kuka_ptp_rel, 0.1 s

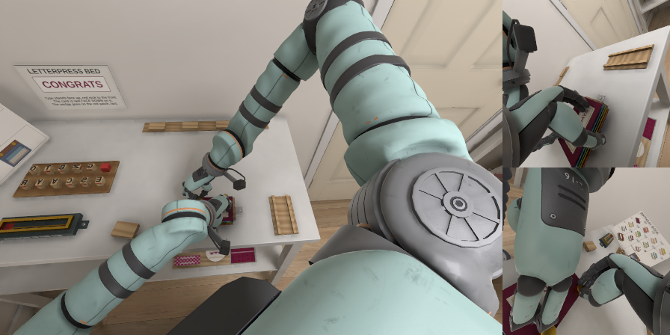R joints 99 58 -135 113 -36 -6 127, 405 -163 870, 0 0 -100, 42 91 1, 1, tips 7 33 102, 18 46 104, 3 49 105. L joints 49 4 -68 97 48 -81 53, 320 -174 862, 1 -2 -100, -49 87 -2, 52, tips 13 -7 104, 18 -71 105, 4 -72 105. Torso joints 293. Base. Head -40 49. Camera 89 -50 1415, 45 -42 -79, -64 -77 5

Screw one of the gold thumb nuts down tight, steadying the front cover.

R: PTP_REL {A1 0.07, A2 -0.05, A3 -0.07, A4 0.04, A5 0.09, A6 -0.08, A7 0.01}
R: GRIP(0.0)
R: SET_thumb({thumb_x 0.0, thumb_y -3.0, thumb_z 1.1})
R: SET_index({index_x 0.2, index_y 1.7, index_z 1.2})
R: SET_middle({middle_x 0.1, middle_y 2.0, middle_z 1.0})
L: PTP_REL {A1 -0.03, A2 0.03, A3 0.00, A4 0.07, A5 -0.02, A6 -0.02, A7 0.02}
L: GRIP(53.4)
L: SET_middle({middle_x 0.4, middle_y -1.2, middle_z 0.4})
